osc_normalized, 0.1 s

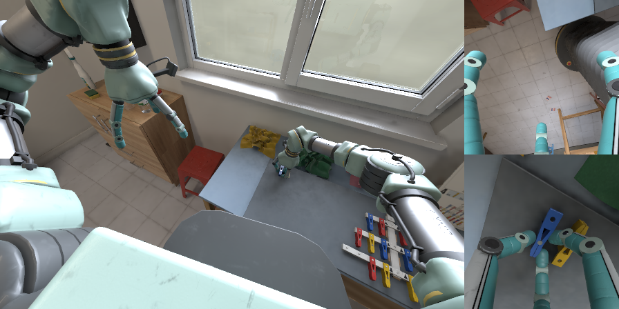R 588 -94 24, 1 3 -100, -24 -97 -4, 20, tips 0 -17 147, 15 9 146, -16 10 146. L 340 300 419, 0 0 -100, 0 -100 0, 142, tips 0 82 147, 71 -41 147, -71 -41 147. Base. Camera 101 23 674, 62 18 -76, 28 -96 0

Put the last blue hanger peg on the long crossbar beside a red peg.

[0.000, 0.000, 0.000, 0.000, 0.000, 0.000, 1.00, 0.000, 0.006, -0.003, 0.000, 0.000, 0.000, 0.000, 0.000, 0.000, 0.000, 0.000, 0.000, 0.000, 0.000, 0.000, -1.00, 0.000, 0.000, 0.000, 0.000, 0.000, 0.000, 0.000, 0.000, 0.000, 0.000, 0.000, 0.000]
